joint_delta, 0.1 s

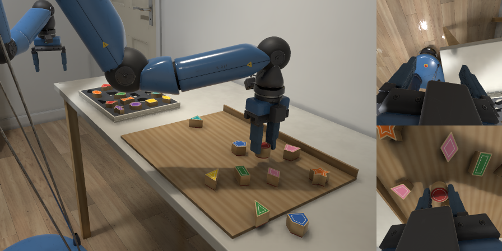R joints 40 21 82 0 -103 63, 452 -524 61, 0 0 -100, -98 22 0, 37. L joints 40 2 109 0 -111 20, 355 447 68, 0 0 -100, 87 -50 0, 94. Torso joints 710. Base. Camera -227 -974 462, 63 66 -41, 73 -68 2

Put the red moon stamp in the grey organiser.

R475484557500459524498 L500500499500500500500 B500500500
